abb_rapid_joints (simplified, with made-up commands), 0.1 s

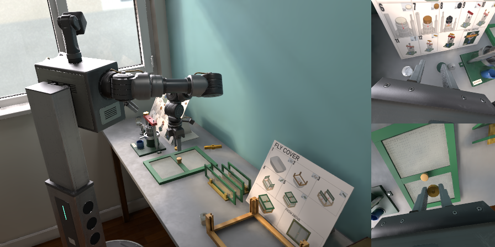R joints 82 42 -113 128 -71 -22 24, 362 -274 124, 0 -1 -100, -51 -86 1, 28. L joints 85 46 -122 89 -13 5 -100, 619 251 147, 39 -55 -74, -82 -58 0, 40. Torso joints 855. Base. Camera -925 -1328 1002, 72 56 -41, 58 -81 -7
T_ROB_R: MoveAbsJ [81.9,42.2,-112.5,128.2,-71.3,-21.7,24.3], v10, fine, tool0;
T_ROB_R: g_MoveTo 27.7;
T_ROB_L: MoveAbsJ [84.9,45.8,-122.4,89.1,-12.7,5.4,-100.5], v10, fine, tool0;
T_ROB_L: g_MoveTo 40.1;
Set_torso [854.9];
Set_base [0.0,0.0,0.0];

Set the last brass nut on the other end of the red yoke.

T_ROB_R: MoveAbsJ [87.1,32.8,-114.4,126.4,-70.3,-17.1,21.9], v400, fine, tool0;
T_ROB_R: g_MoveTo 21.5;
T_ROB_L: MoveAbsJ [85.1,45.9,-122.3,89.2,-12.8,5.4,-100.4], v10, fine, tool0;
Set_torso [853.8];
